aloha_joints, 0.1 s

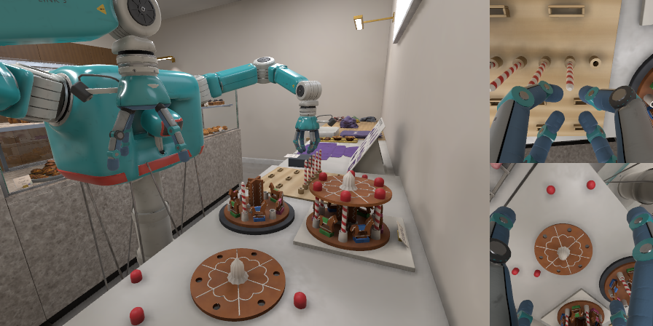R joints 77 71 -51 129 106 -100 -13, 334 -246 1136, 0 0 -100, 0 100 0, 126, tips 0 -73 123, 72 0 123, 0 72 123, -72 0 123. L joints 92 74 -101 100 -76 69 -11, 463 359 1018, -1 -1 -100, 64 -77 0, 25, tips 0 19 123, 20 0 123, 0 -19 123, -20 0 123. Torso joints 517. Base. Camera 671 -536 1224, -45 85 -27, 89 45 -5
[1.611, 1.291, -1.764, 1.737, -1.332, 1.212, -0.196, 0.20, 0.000, 0.019, 0.123, 0.020, 0.000, 0.123, 0.000, -0.019, 0.123, -0.020, 0.000, 0.123, 1.352, 1.244, -0.899, 2.259, 1.858, -1.742, -0.224, 1.00, 0.000, -0.073, 0.123, 0.072, 0.000, 0.123, 0.000, 0.072, 0.123, -0.072, 0.000, 0.123, 0.517, 0.000, 0.000, 0.000]

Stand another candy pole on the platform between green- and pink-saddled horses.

[1.590, 1.266, -1.819, 1.744, -1.372, 1.126, -0.163, 0.20, 0.000, 0.019, 0.123, 0.020, 0.000, 0.123, 0.000, -0.019, 0.123, -0.020, 0.000, 0.123, 1.354, 1.244, -0.898, 2.258, 1.861, -1.743, -0.224, 1.00, 0.000, -0.073, 0.123, 0.072, 0.000, 0.123, 0.000, 0.072, 0.123, -0.072, 0.000, 0.123, 0.516, 0.000, 0.000, 0.000]
